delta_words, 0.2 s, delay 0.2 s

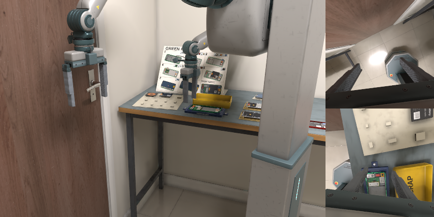R 140 476 1482, 0 100 0, 57 0 82, 76. L -260 315 991, 0 100 0, 63 0 77, 128. Base. Camera 534, 0 34 94, 100 0 0

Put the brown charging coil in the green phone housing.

R left 99 up 2 away 105 cw 36 L left 1 down 1 away 1 tipaway 0 B500500500
